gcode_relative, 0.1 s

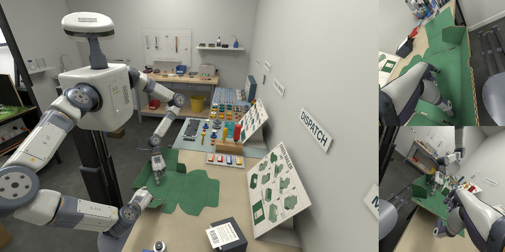R 298 -248 110, 1 42 -91, 1 91 42, 29, tips 17 17 107, 16 77 108, 6 44 74, -10 40 66, -21 39 60. L 262 16 11, 2 -2 -100, -47 88 -3, 76, tips 15 16 120, 15 -105 124, 6 -44 74, -10 -40 66, -21 -39 60. Base. Camera 592 -765 812, -15 87 -47, 98 17 1

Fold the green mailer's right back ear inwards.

T1 G91 G1 X19.5 Y4.3 Z-5.1 A-0.6 B0.1 C0.0 S28.8
T2 G91 G1 X0.0 Y0.0 Z0.0 A0.1 B-1.1 C0.0 S60.6
T2 M100 (index) 0.0 1.4 0.3
